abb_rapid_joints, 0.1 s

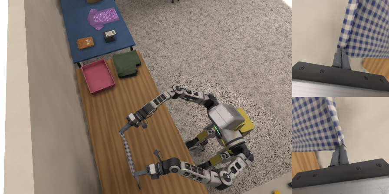R joints 119 21 -96 49 -93 43 -66, 728 -143 1279, 91 25 -33, 34 1 94, 2. L joints 120 20 -93 52 -103 48 -55, 718 127 1288, 93 -18 -33, -33 -1 -94, 2. Torso joints 345. Base. Camera 682 345 2393, -13 -51 -85, -94 33 -5
T_ROB_R: MoveAbsJ [119.3,21.3,-95.5,49.2,-92.5,43.2,-65.6], vmax, fine, tool0;
T_ROB_R: g_MoveTo 2.0;
T_ROB_L: MoveAbsJ [119.8,19.6,-92.8,52.3,-103.4,48.2,-54.8], vmax, fine, tool0;
T_ROB_L: g_MoveTo 1.7;
Set_torso [345.1];
Set_base [0.0,0.0,0.0];

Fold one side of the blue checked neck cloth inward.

T_ROB_R: MoveAbsJ [118.0,19.3,-95.0,45.2,-92.4,41.3,-67.8], vmax, fine, tool0;
T_ROB_R: g_MoveTo 0.0;
T_ROB_L: MoveAbsJ [118.9,17.7,-93.1,49.1,-104.6,46.2,-54.7], vmax, fine, tool0;
T_ROB_L: g_MoveTo 0.0;
